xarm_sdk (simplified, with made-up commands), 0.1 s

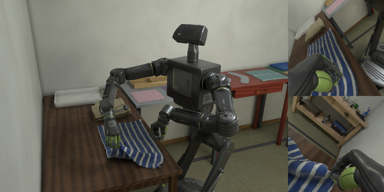R 551 0 133, 2 5 -100, 27 96 5, 0, tips 16 43 122, 21 57 125, 5 57 125, -13 50 122, -27 53 109. L 316 89 134, 1 4 -100, 26 96 4, 0, tips 16 -49 121, 24 -53 125, 4 -50 124, -13 -48 122, -28 -50 109. Base. Camera 1131 1092 899, -53 -76 -37, -82 58 -1
right.set_servo_cartesian([551.2, -0.4, 132.8, 177.1, 0.2, 164.0])
right.set_gripper_position(0)
right.move_thumb(16.4, 42.5, 122.5)
right.move_index(20.9, 56.7, 125.4)
right.move_middle(4.5, 56.6, 125.2)
right.move_ring(-12.5, 50.1, 121.8)
right.move_little(-27.2, 52.8, 109.0)
left.set_servo_cartesian([315.8, 89.2, 134.1, 177.6, -0.2, 164.7])
left.set_gripper_position(0)
left.move_thumb(15.5, -49.5, 120.6)
left.move_index(23.8, -53.2, 125.1)
left.move_middle(4.0, -49.8, 123.9)
left.move_ring(-12.7, -48.1, 121.7)
left.move_little(-27.6, -50.1, 109.4)
base.move(0.0, 0.0, 0.0)

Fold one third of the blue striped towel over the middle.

right.set_servo_cartesian([551.6, 1.3, 132.5, 177.1, 0.2, 164.0])
right.move_thumb(18.4, 65.6, 111.2)
right.move_index(20.0, 40.8, 118.9)
right.move_middle(4.8, 47.9, 121.2)
right.move_ring(-12.6, 50.5, 121.8)
right.move_little(-27.1, 52.8, 109.0)
left.set_servo_cartesian([316.1, 91.0, 133.8, 177.7, -0.2, 164.7])
left.move_thumb(18.5, -66.5, 110.8)
left.move_index(19.9, -38.1, 118.0)
left.move_middle(4.4, -45.4, 121.8)
left.move_ring(-12.8, -51.2, 121.7)
left.move_little(-27.7, -53.1, 109.4)
base.move(-5.0, -18.9, 0.0)
